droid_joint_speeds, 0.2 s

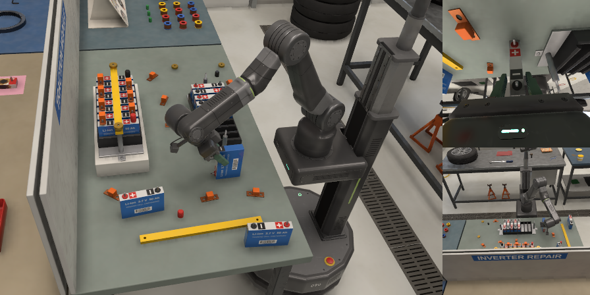R joints -23 44 69 13 103 19, 470 161 86, -63 -3 -78, 5 -100 0, 40. Torso joints 407. Base. Camera 765 1121 1067, -21 -70 -68, -97 21 8

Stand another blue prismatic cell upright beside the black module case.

[-0.03, 0.00, 0.24, 0.01, -0.23, -0.02, 0.63, 0.000, 0.000, 0.000, 0.00]
